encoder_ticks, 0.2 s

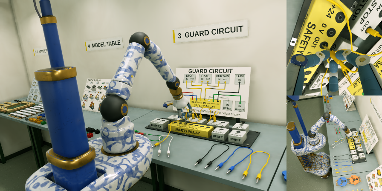R joints -7 38 -8 106 23 12 -21, 624 13 838, 43 1 -90, 90 3 43, 13, tips 0 -19 146, 12 5 146, -11 5 146. Torso joints 499. Base. Camera -553 -697 1322, 73 64 -24, 63 -77 -12
1963,2480,1957,3251,2312,2184,1805,13,0,-19,146,12,5,146,-11,5,146,499,0,0,2048

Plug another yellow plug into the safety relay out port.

1964,2474,1959,3263,2311,2180,1804,0,0,-19,146,5,3,143,-4,2,142,499,0,0,2048
